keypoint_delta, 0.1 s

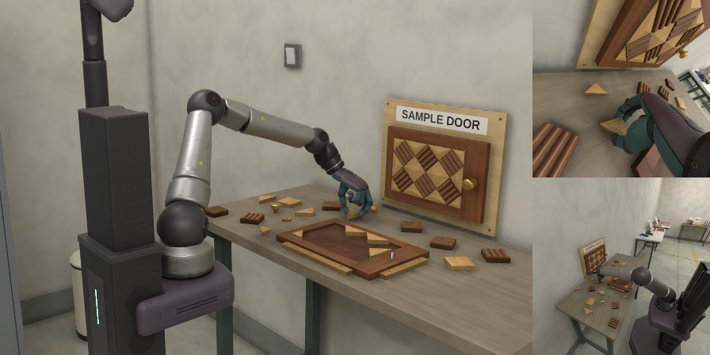R 257 553 1700, 0 100 0, 97 0 -25, 27, tips 15 26 124, 24 69 126, 6 68 125, -10 40 62, -21 40 56. Base. Camera 1377, 0 26 97, 100 0 0

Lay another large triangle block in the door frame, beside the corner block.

R492471489515501497485501502t501514496i499492498m500493498r500500498l500500498
